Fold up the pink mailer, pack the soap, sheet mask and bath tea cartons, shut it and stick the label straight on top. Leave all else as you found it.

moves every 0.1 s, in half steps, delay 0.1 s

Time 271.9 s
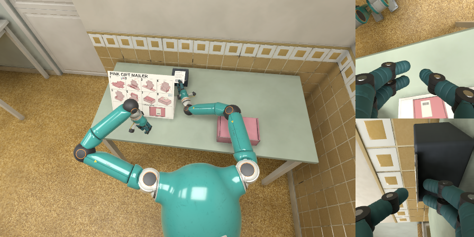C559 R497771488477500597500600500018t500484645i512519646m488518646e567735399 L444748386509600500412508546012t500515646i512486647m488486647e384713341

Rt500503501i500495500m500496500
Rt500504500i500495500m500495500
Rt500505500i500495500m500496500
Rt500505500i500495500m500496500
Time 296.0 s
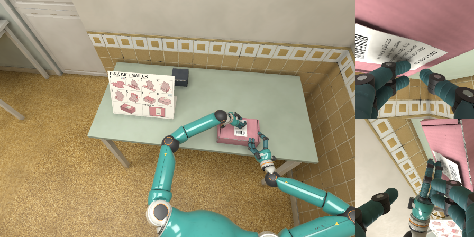C559 R597748368492513599458589485044t500469646i512530647m488530647e656715260 L589766404569568526468497595012t500515646i512486646m488486647e482737357

R573488458 Li500487505
R547494475
R518500492 Li500486505
hold
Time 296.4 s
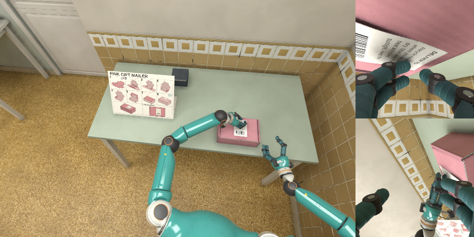C559 R615745356492513599458589485069t500456645i512543647m488543647e658718238 L589766404569568526468497595012t500515646i512487646m488486647e482737357

hold
hold
L501520502
L501514502
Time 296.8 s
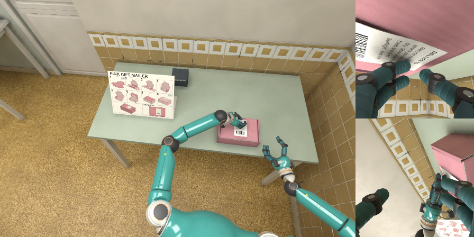C559 R615745356492513599458589485069t500456645i512543647m488543647e658718238 L589766404569568526468497595012t500515646i512486647m488486647e482737357

L504512507i500486504
L507512515
L507512521i500489503
L508512525i500493502
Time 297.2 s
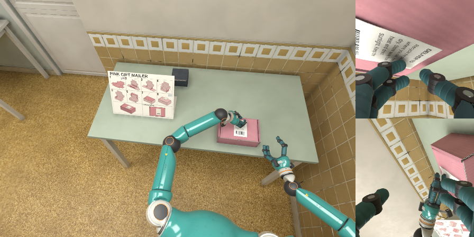C559 R615745356492513599458589485069t500456645i512543647m488543647e658718238 L589765406568569525468497595016t500515646i512479649m488486647e483737357

L506514519i500498501
L503514510i500502500
Li500505499
Li500508499
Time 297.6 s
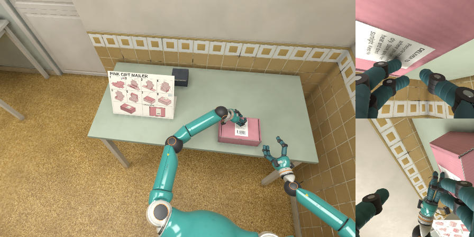C559 R615745356492513599458589485069t500456645i512543647m488543647e658718238 L590765408568569525468497595018t500515646i512474650m488486647e486737356

Li500510498
L505504496i500512498
L510492484i500513497
L517488495i500512497
L525492513i500504499
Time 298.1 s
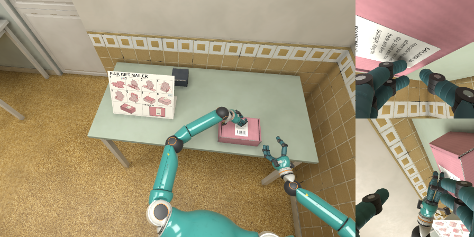C559 R615745357492513599458589485069t500456645i512543647m488543647e658718238 L591765407568569525468497595013t500515646i512484648m488486647e487736356

L521510514i500499500
L511522507
L501518504
L498510501i500498500
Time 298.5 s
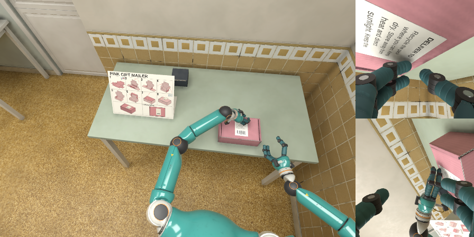C559 R615745357492513599458589485069t500456645i512543647m488543647e658718238 L595765409568569525468497595011t500515646i512488646m488486647e492736355

L498500501
L496486501
L476480503i500498501
L447484506
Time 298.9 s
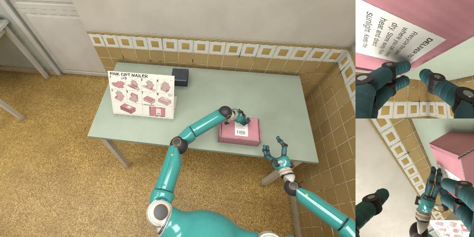C559 R615745357492513599458589485069t500456645i512543647m488543647e658718238 L595765409568569526468497595012t500515646i512486646m488486647e492736355

L440498509
L452508507e453504511
L474518504i500501500e470504505
L490526503
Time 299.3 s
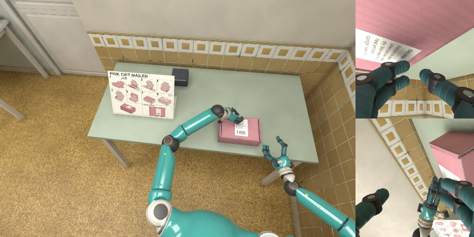C559 R615745357492513599458589485069t500456645i512543647m488543647e658718238 L584763410568569526467497594013t500515646i512485647m488486647e481736357

L498520501
hold
L499500503
L498486501
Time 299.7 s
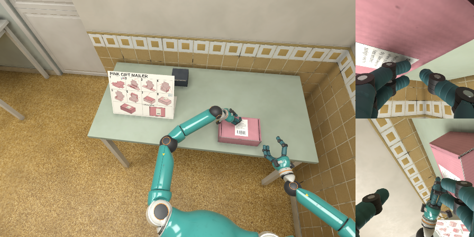C559 R615745356492513599458589485069t500456645i512543647m488543646e658718238 L583765410568568526468497595012t500515646i512487646m488486647e479737358

L499482484i500499500
L501484462
L499498458
L500510466
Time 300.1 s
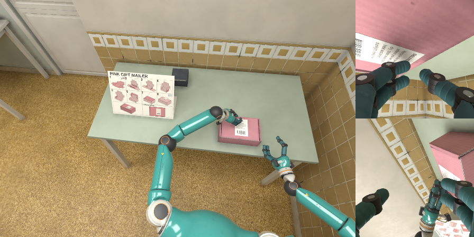C559 R615745357492513599458589485069t500456645i512543647m488543647e658718238 L582763406568569526467497595012t500515646i512486647m488486647e477736358

L500520481
L502526493
L500518500
hold
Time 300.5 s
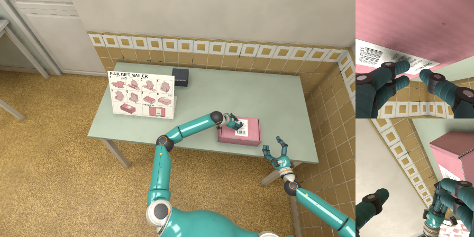C559 R615745357492513599458589485069t500456645i512543647m488543647e658718238 L582765402568569526467497594012t500515646i512486647m488486647e475737358

L498500501
L500486500
L520480490
L540484475
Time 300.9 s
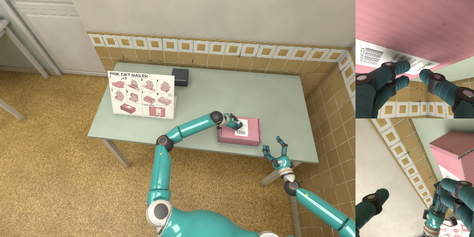C559 R615745357492513599458589485069t500456645i512543647m488543647e658718238 L582765402568569526467497594012t500515646i512486646m488486647e475737358

L546498473e532488494
L537510478
L521518487
L509524495
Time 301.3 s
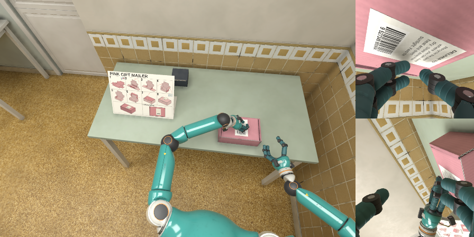C559 R615745357492513599458589485069t500456645i512543647m488543647e658718238 L591764396568569526468497595012t500515646i512486647m488486647e481735357

L500518500
Li500500501
L499512503i500499501
hold
hold
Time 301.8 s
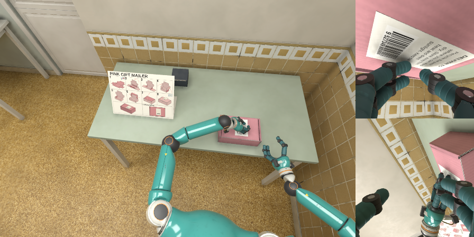C559 R615745356492513599458589485069t500456645i512543647m488543647e658718238 L592766395568568526468497595012t500515646i512487646m488486647e482736357

L499498503i500498502
L494486500
L481482491501502502500i500498501
L467486483i500500499
L465500484500500500500
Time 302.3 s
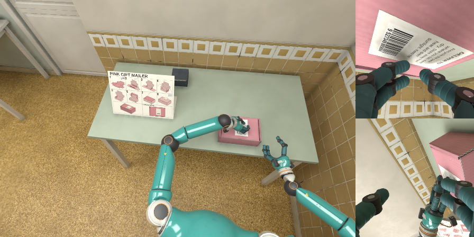C559 R615745357492513599458589485069t500456645i512543647m488543647e658718238 L590764395568569525468497595013t500515646i512485648m488486647e480735357

L473512488
L486520494
L497524497
L500516500
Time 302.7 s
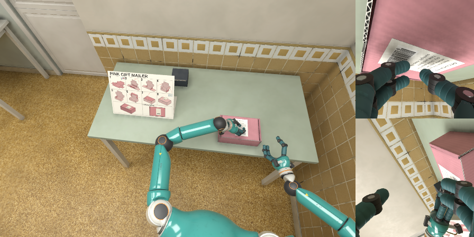C559 R615745357492513599458589485069t500456645i512543647m488543647e658718238 L584766392568569525468496595012t500515646i512486646m488486647e474736358

L499510503
L499498503
L502486499i500499502
L515482487
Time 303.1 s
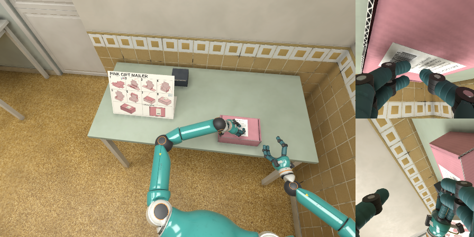C559 R615745357492513599458589485069t500456645i512543647m488543646e658718238 L584766392568569525468497595012t500515646i512486646m488486647e473737358

L526486475
L527500473i500500499
L521512479
L511520488e508502499
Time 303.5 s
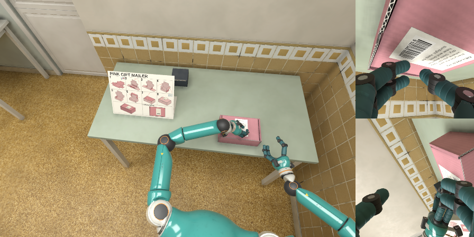C559 R615745357492513599458589485069t500456645i512543647m488543647e658718238 L588763388568569525468497595012t500515646i512486647m488486647e477735358

L503524497
L500514500
hold
L499498503i500499502
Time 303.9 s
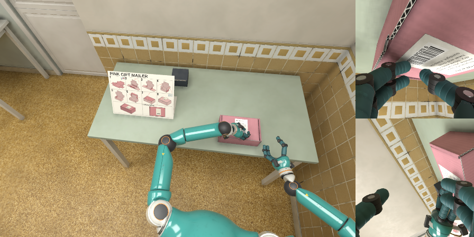C559 R615745356492513599458589485069t500456645i512543647m488543647e658718238 L591766386568569525468497595012t500515646i512487645m488486647e478736358

L494486502
L472482505
L446486509
L442498510
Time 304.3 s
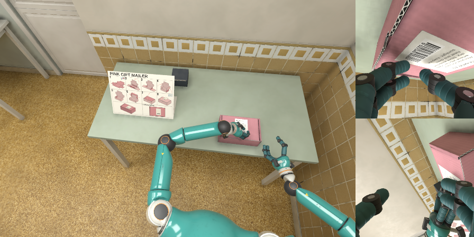C559 R615745357492513599458589485069t500456645i512543647m488543647e658718238 L588764386568569525468497595012t500515646i512485647m488486647e476735358

L456510508
L478520505i500500499
L492524502
L500516500
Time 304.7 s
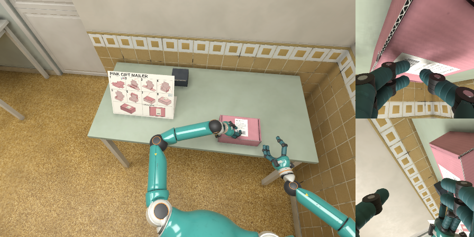C559 R615745357492513599458589485069t500456645i512543647m488543647e658718238 L578765388568569525468497595012t500515646i512486647m488486647e466736358

hold
Li500499501
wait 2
L497486503t500508500i500489502m500492500
L496460501t500517500i500478502m500484500e502470499
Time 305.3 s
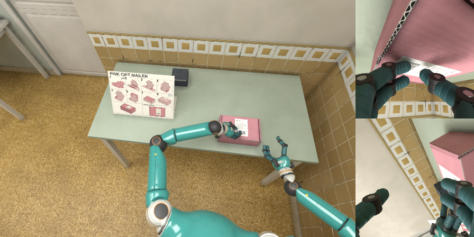C559 R615745356492513599458589485069t500456645i512543647m488543647e658718238 L579766388568568525468497595012t500515646i512487646m488486647e466737358

L495442497t500524500i500472500m500477500
L481446491t500522499i500478499m500478499
L451454478i500488499m500485499
L417460463
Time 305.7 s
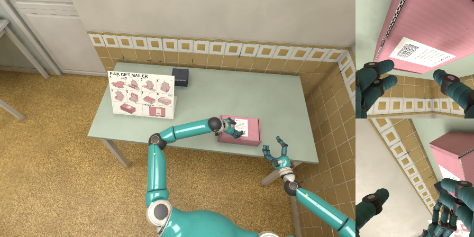C559 R615745357492513599458589485069t500456645i512543647m488543646e658718238 L576756387568569525468497595057t500537646i512461647m488465647e465731358

L393466454
L386470450t500501500e387476469
L396476455
L417480463
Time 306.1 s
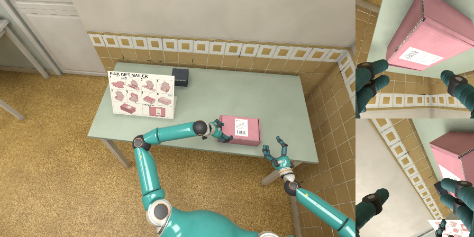C559 R615745357492513599458589485069t500456645i512543647m488543647e658718238 L558749379568569526468496595069t500544645i512457647m488458646e443726353

L453490479
L486498494
hold
hold
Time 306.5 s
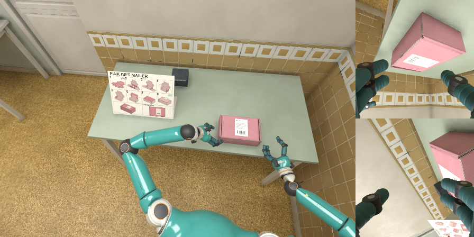C559 R615745357492513599458589485069t500456645i512543647m488543647e658718238 L543745373568569526468496595070t500544645i512457647m488457646e432724348

hold
hold
hold
hold
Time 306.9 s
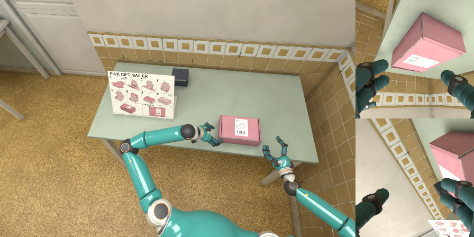C559 R615745357492513599458589485069t500456645i512543647m488543646e658718238 L543746373568569525468497595070t500544645i512457647m488457646e432724349

hold
hold
hold
hold
